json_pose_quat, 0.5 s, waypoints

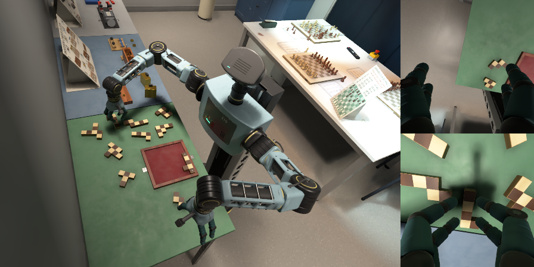R 417 -428 80, -1 1 -100, 100 -2 -1, 27, tips 19 -22 130, 19 21 130, -19 21 130, -19 -21 130. L 464 303 311, 0 0 -100, 0 -100 0, 112, tips 19 66 131, 19 -66 131, -19 -66 131, -19 66 131. Base. Camera 737 450 1101, -49 -42 -76, -79 59 18
{"right": {"position": [0.417, -0.428, 0.080], "rotation": [0.006, -0.713, -0.701, -0.001], "gripper": 0.027, "thumb": [0.019, -0.022, 0.130], "index": [0.019, 0.021, 0.130], "middle": [-0.019, 0.021, 0.130], "ring": [-0.019, -0.021, 0.130]}, "left": {"position": [0.464, 0.303, 0.311], "rotation": [0.000, 1.000, 0.000, -0.001], "gripper": 0.112, "thumb": [0.019, 0.066, 0.131], "index": [0.019, -0.066, 0.131], "middle": [-0.019, -0.066, 0.131], "ring": [-0.019, 0.066, 0.131]}, "base": [0.000, 0.000, 0.000]}

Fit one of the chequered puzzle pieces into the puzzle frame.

{"right": {"position": [0.417, -0.458, 0.056], "rotation": [0.000, -0.760, -0.650, 0.001], "gripper": 0.035, "thumb": [0.019, -0.025, 0.131], "index": [0.019, 0.026, 0.131], "middle": [-0.019, 0.026, 0.131], "ring": [-0.019, -0.025, 0.131]}}
